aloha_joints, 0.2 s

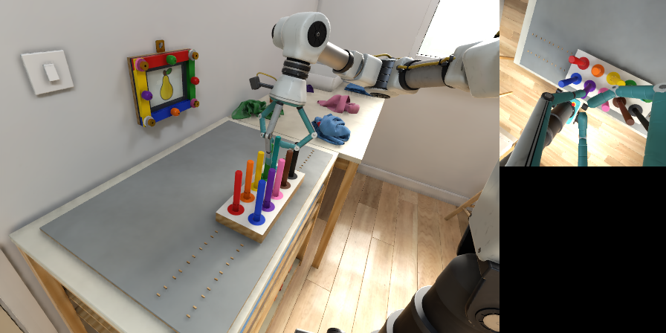R joints 56 51 -50 115 -98 95 -30, 433 -120 189, 2 26 -97, -7 -96 -26, 8, tips 0 0 200, 13 8 146, -14 8 146. Torso joints 368. Base. Camera 234 390 529, 37 -75 -56, -86 -50 9
[0.979, 0.889, -0.876, 2.012, -1.716, 1.662, -0.527, 0.05, 0.000, 0.000, 0.200, 0.013, 0.008, 0.146, -0.014, 0.008, 0.146, 0.368, 0.000, 0.000, 0.000]

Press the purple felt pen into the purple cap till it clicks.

[0.947, 0.905, -0.883, 2.043, -1.729, 1.640, -0.518, 0.05, 0.000, 0.000, 0.201, 0.013, 0.008, 0.147, -0.014, 0.008, 0.146, 0.368, 0.000, 0.000, 0.000]
